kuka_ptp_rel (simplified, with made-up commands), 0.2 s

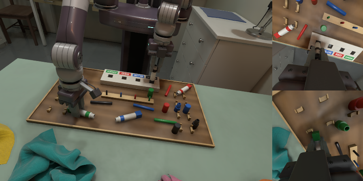R joints -4 75 0 59 0 46 103, 598 -150 21, 1 0 -100, -99 15 -1, 20. L joints -14 31 10 124 1 15 22, 369 111 112, 0 0 -100, 16 -99 0, 20. Torso joints 713. Base. Camera 941 51 465, -75 -1 -66, -12 99 12

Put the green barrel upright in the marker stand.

R: PTP_REL {A1 0.00, A2 0.04, A3 -0.02, A4 -0.05, A5 0.00, A6 0.03, A7 0.00}
R: GRIP(0.0)
L: PTP_REL {A1 0.09, A2 1.15, A3 0.59, A4 -0.51, A5 0.09, A6 -1.23, A7 -0.18}
L: GRIP(0.0)
